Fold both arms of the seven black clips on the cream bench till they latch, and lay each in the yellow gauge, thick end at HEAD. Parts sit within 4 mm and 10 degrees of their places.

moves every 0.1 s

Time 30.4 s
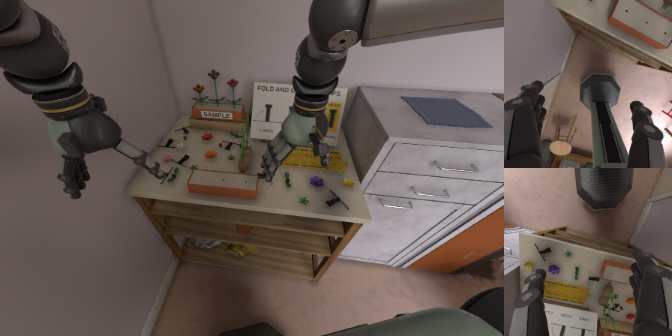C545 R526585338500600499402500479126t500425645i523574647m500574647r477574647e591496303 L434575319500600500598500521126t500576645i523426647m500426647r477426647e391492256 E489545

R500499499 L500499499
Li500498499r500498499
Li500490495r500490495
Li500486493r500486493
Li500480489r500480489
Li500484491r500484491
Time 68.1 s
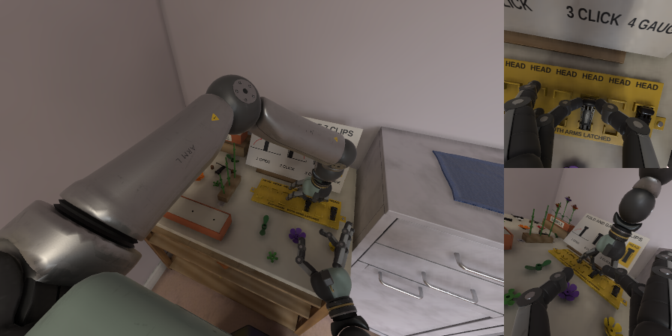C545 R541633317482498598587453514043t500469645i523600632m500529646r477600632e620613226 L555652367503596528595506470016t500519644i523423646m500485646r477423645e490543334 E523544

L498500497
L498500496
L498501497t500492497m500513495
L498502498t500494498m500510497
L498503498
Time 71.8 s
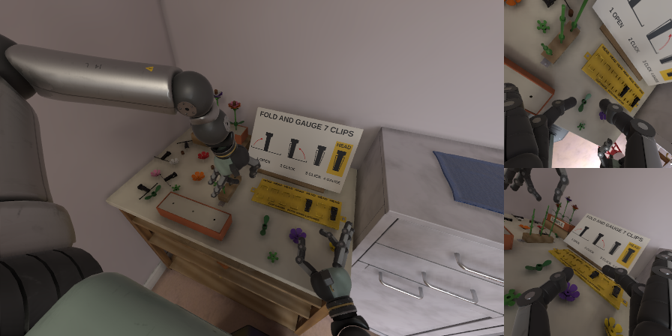C545 R542633317482498598587453515043t500469645i523600632m500529646r477600632e621613226 L491612356526593525591468526034t500527645i523399631m500475647r477400631e401527327 E523544

L445508517493486498500
L446510518494486499500
L447512517493487501500
L447513517493487503500e483514486
L447514518493487504500e488509489
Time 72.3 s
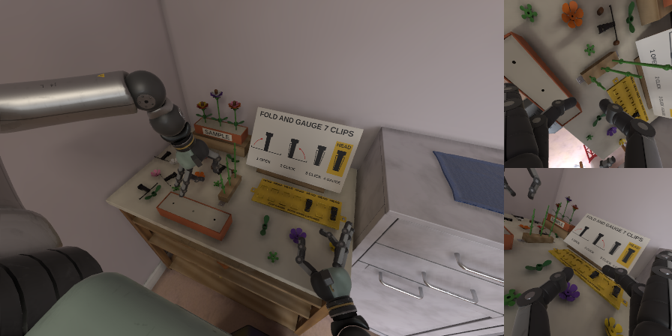C545 R542633318482498598587453515043t500469645i523600632m500529646r477600632e621613226 L461618366522596518581472552034t500527645i523399631m500475647r477400631e383540315 E523544

L448515518494487505500
L449517516494487506500
L449518515494487507500
L449518514494487507500
L449518512495487508500
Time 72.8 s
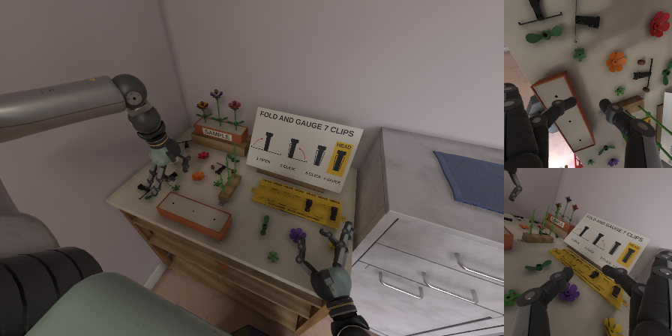C545 R542633318482498598587453515043t500469645i523600632m500529646r477600632e621613226 L432627376509599510567487573034t500527645i523399631m500475647r477400631e380544313 E523544

L449520510496488509500e503500504
L448521508496488509500e505500506
L448520505496488509500e504501505
L449520501497489508500e502505503
L458516499498492506500e499508500
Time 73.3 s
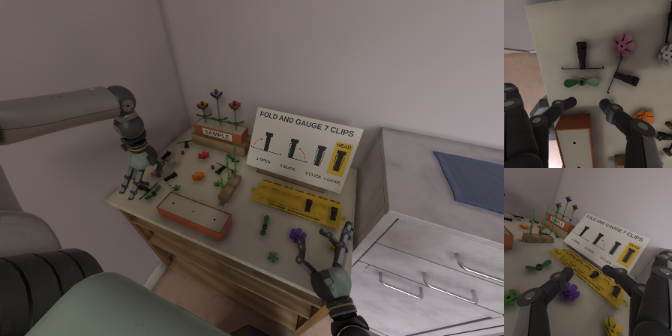C545 R542633317482498598587453515043t500469645i523600632m500529646r477600632e621613226 L403639380493600502550502586034t500527645i523399631m500475647r477400631e381546314 E523544

L470511496499494504500e498509499
L483506496500496503500
L492502497
L497500498
hold
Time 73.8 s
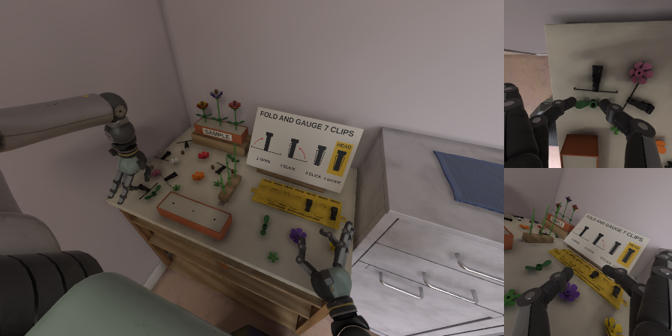C545 R542632317482498598587453515043t500469645i523600632m500529646r477600632e621613226 L394643379488599500545505589034t500527645i523399631m500475647r477400631e380549313 E523544

L500499499
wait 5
L502498499
L503498498
hold
hold
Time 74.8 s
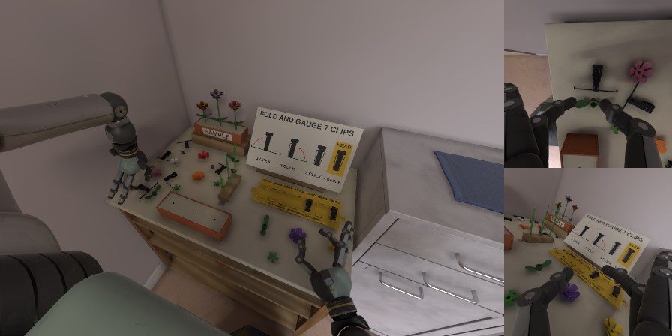C545 R542632317482498598587453515043t500469645i523600632m500529646r477600632e621613226 L394643379488599500545505589034t500527645i523399631m500475647r477400631e380548313 E523544

hold
L494504505500499500500
L487510510
L484512512e508504510
L484512511500499500500e508507510
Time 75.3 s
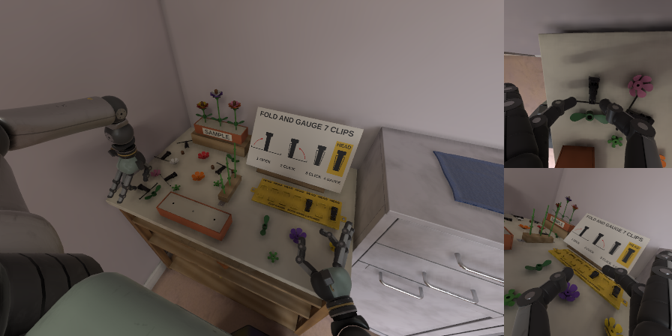C545 R542633317482498598587453515043t500469645i523600632m500529646r477600632e621613226 L389647384489599500544505590034t500527645i523399631m500475647r477400631e382549316 E523544

L485511511
L486511510t500499500i500498498m500502500r500497498
L491512507t500498500i500499499m500503499
L496512501t500492498i500501500m500513496r500500499
L499510499t500498500i500498498m500502500r500499499e503509503
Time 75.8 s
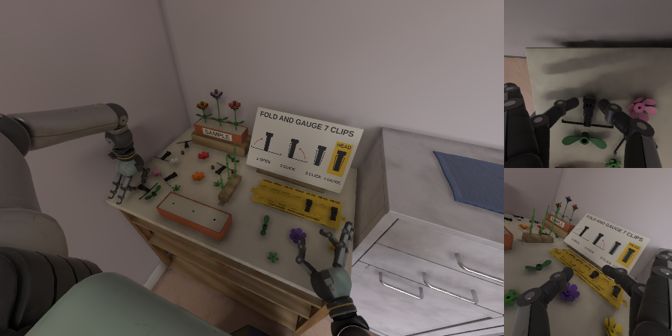C545 R542633317482498598587453515043t500469645i523600632m500529646r477600632e621613226 L384655388489599499544505590024t500523644i523401632m500481645r477399630e386552320 E523544

L500507499t500495499i500498498m500507499r500501501e502510501
L500504498t500501501i500496496m500497502r500498499e500504501
L500503498t500498501m500501501e501501502
Lt500498501m500501501e502503502
L500502497t500498501
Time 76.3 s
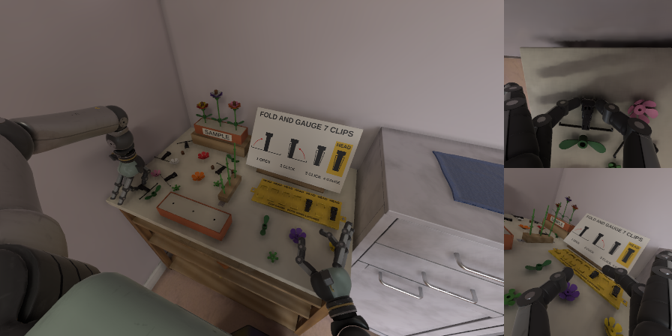C545 R542633318482498598587453515043t500469645i523600632m500529646r477600632e621613226 L384656388489599501544504590020t500520644i523402633m500482646r477397629e385554320 E523544

L500497497t500498500m500507498
L500490497t500488496i500498499m500520492r500503503
L501479498t500479491i500501501m500531483r500506505
L506469500t500482493i500505504m500524488r500507506
L523466508501503497500t500489496i500507505m500514494r500506505
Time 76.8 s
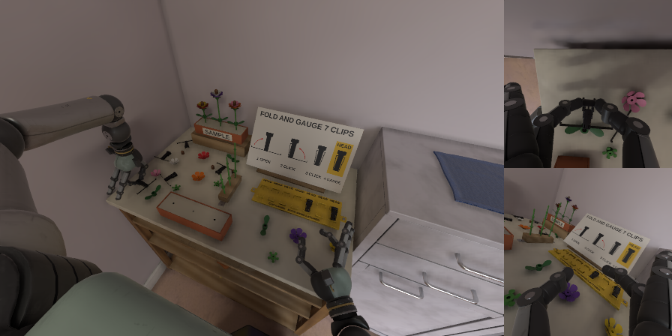C545 R542632317482498598587453515043t500469645i523600632m500529646r477600632e621613226 L386646388489599500544504590016t500519644i523404635m500486645r477403634e384552319 E523544

L542466517502506494500t500490496i500508506r500506505
L553468512502509493500t500491497m500513495r500506505
L558468502503510492500i500505504r500506504e502489501
L558470492504510492500t500490496i500502501m500515494e496491495
L559471487504510492500t500487495m500519492r500503502e495493494
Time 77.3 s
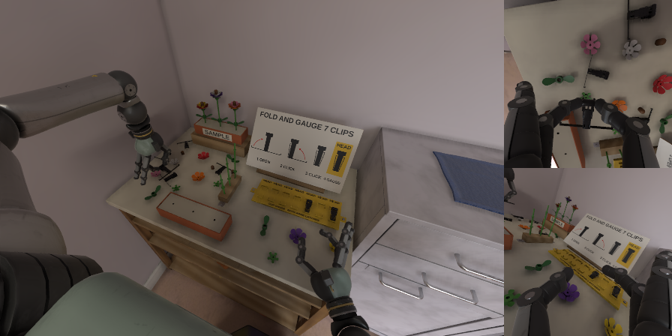C545 R542633317482498598587453515043t500469645i523600632m500529646r477600632e621613226 L415630391503600507559492581016t500519644i523413642m500485646r477411640e385547319 E523544

L558474483504510493500t500485494i500499499m500523490r500504503e496495495
L560475481504510493500t500483492m500526487r500505503e498495497
L560477480504510493500t500480491m500529485r500502501e501495500
L559478478504510493500t500478489m500532482r500499499e502493501
L559479475505510494500r500501500
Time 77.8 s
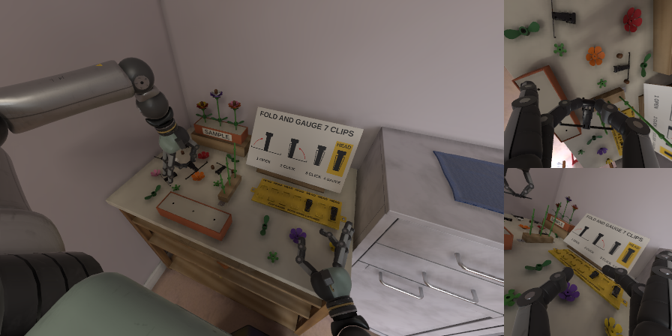C545 R542633317482498598587453515043t500469645i523600632m500529646r477600632e621613226 L447617380517598513571479567015t500518644i523416643m500485645r477414641e384544318 E523544

L559481474505510495500
L559483473504510495500t500479490r500504502
L559485473504509495500r500504502
L560486472505509496500
L559488471505510496500e525487517
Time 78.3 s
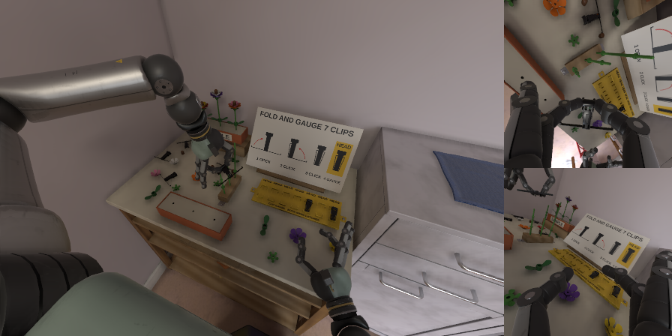C545 R542633318482498598587453515043t500469645i523600632m500529646r477600632e621613226 L480609366526595518580468551015t500518643i523416643m500485645r477418644e391540324 E523544

L559491471505510496500t500484493m500525488r500503501e529485518
L559493470505510497500r500503501e534485520
L559496469505510497500t500485494m500524489r500503501e541487521
L559501469505510498500t500491497i500497498m500515494r500504501e547490522
L558507469506510498500i500496498r500502501e552493521
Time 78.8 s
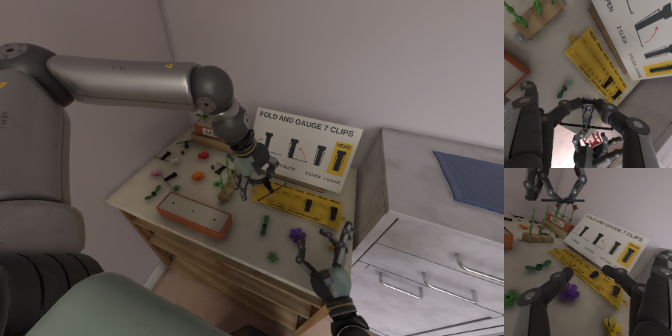C545 R542633318482498598587453514043t500469645i523600632m500529646r477600632e621613226 L509608351533592521586461534016t500518644i523416643m500485646r477422645e412532335 E523544

L556514470506510498500t500492497m500513495e554498519
L552526471505510499500t500489496m500517493r500499500e557507518
L545535476505509499500t500490496m500515494e553515515
L531536484504506499500t500487495m500519492e540518510
L516531491502503500500t500485494m500522490
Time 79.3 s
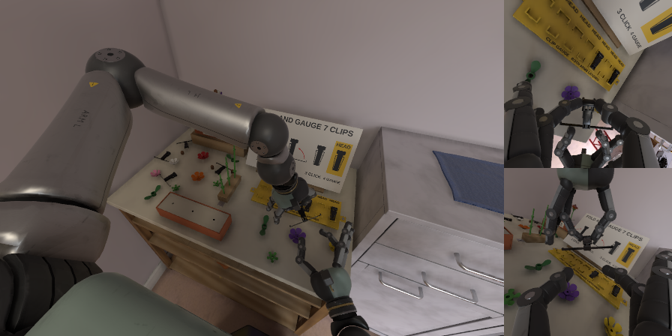C545 R541633317482498598587453514043t500469645i523600632m500529646r477600632e620613226 L535624338538590523589458516016t500519644i523412641m500485646r477423645e439536343 E523544

L505520496t500483492m500526487
L501510498t500484493m500524488
L500504499t500490496i500501500m500515494r500501500
Lt500492497m500513495
Li500501501
Li500504502r500499500
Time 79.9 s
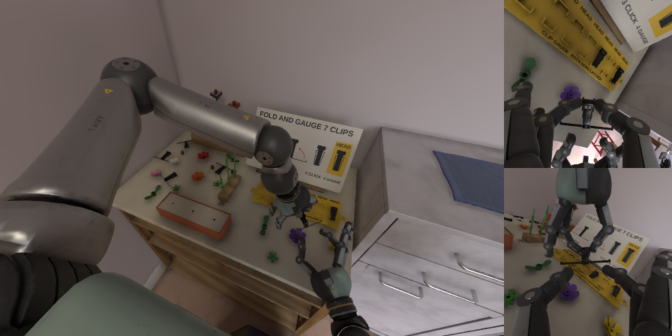C545 R542633317482498598587453515043t500469645i523600632m500529646r477600632e621613226 L536629337538590523589458516016t500518644i523413641m500484646r477424646e443539345 E523544

hold
Li500501500
L499499500i500502501
hold
R498500503501500500500t500496500m500505500 Li500504502
R495502509503500501500
